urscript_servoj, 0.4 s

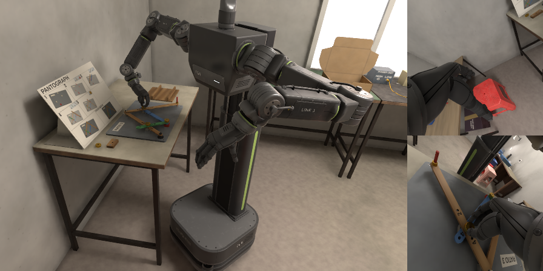R joints 53 101 -105 101 129 -59 -136, 179 -455 57, -1 0 -100, -29 96 0, 12, tips 11 26 105, 20 52 106, 5 50 104, -8 33 56, -18 33 50. L joints 129 103 -122 124 91 -63 -8, 398 372 278, 0 0 -100, -87 50 0, 81, tips 13 10 103, 18 -89 104, 3 -90 105, -11 -90 102, -24 -88 86. Torso joints 750. Base. Camera 804 773 699, -56 -64 -52, -77 63 6
servoj([0.9175, 1.7628, -1.8253, 1.7616, 2.2541, -1.0252, -2.3652]) # right
rq_move(217) # right
set_thumb([0.011, 0.026, 0.105]) # right
set_index([0.020, 0.052, 0.106]) # right
set_middle([0.005, 0.050, 0.104]) # right
set_ring([-0.008, 0.033, 0.056]) # right
set_little([-0.018, 0.033, 0.050]) # right
servoj([2.2470, 1.8058, -2.1296, 2.1630, 1.5924, -1.0964, -0.1408]) # left
rq_move(0) # left
set_thumb([0.013, 0.010, 0.103]) # left
set_index([0.018, -0.089, 0.104]) # left
set_middle([0.003, -0.090, 0.105]) # left
set_ring([-0.011, -0.090, 0.102]) # left
set_little([-0.024, -0.088, 0.086]) # left
set_torso([0.750])
set_base([0.000, 0.000, 0.0000])

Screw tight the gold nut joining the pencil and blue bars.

servoj([1.1418, 2.0073, -2.1807, 1.9123, 2.7536, -0.4384, -2.0294]) # right
rq_move(212) # right
set_thumb([0.014, 0.027, 0.105]) # right
set_middle([0.005, 0.055, 0.107]) # right
set_ring([-0.008, 0.034, 0.055]) # right
servoj([2.2468, 1.8034, -2.1248, 2.1649, 1.5930, -1.0998, -0.1364]) # left
set_torso([0.749])
set_base([0.000, 0.000, 0.0001])
